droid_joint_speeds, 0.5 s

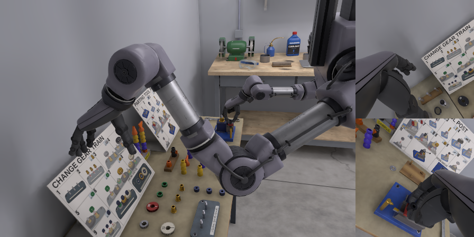R joints -21 38 124 21 -62 25, 392 -388 100, 0 0 -100, 100 -2 0, 12, tips 15 38 124, 22 65 127, 5 64 127, -12 43 56, -28 40 51. L joints 54 27 96 28 -113 3, 594 425 437, 0 0 -100, -100 0 0, 96, tips 15 12 123, 26 -105 124, 5 -106 125, -16 -106 122, -40 -102 103. Torso joints 649. Base. Camera 272 868 759, 28 -85 -45, -96 -27 -8

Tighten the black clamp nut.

[0.01, -0.01, 0.00, 0.00, -0.01, -0.01, 0.74, 0.000, -0.021, 0.000, 0.001, 0.014, -0.002, 0.000, 0.016, -0.002, 0.000, -0.003, 0.007, 0.000, -0.002, 0.008, 0.01, 0.00, -0.01, 0.00, 0.00, 0.00, 0.00, 0.000, 0.000, 0.000, 0.000, 0.000, 0.000, 0.000, 0.000, 0.000, 0.000, 0.000, 0.000, 0.000, 0.000, 0.000, 0.000, 0.000, 0.000, 0.000]
